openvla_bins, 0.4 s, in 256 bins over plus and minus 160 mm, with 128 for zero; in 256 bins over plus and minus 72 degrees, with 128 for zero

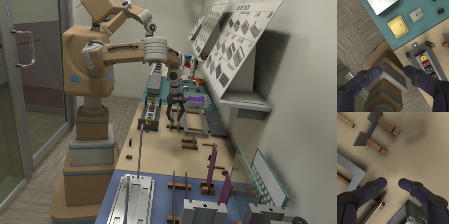R 37 37 1182, 3 92 39, -86 22 -46, 17, tips 0 -17 146, 0 16 146. L -147 -341 1582, -13 91 40, 85 31 -43, 32, tips 0 24 146, 0 -24 147. Base. Camera 627, 12 -91 -40

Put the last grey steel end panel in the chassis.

164 144 122 131 163 136 34 128 128 128 128 128 128 128 128 128 128 128 128 65 128 128 128 128 128 128 128 128 128
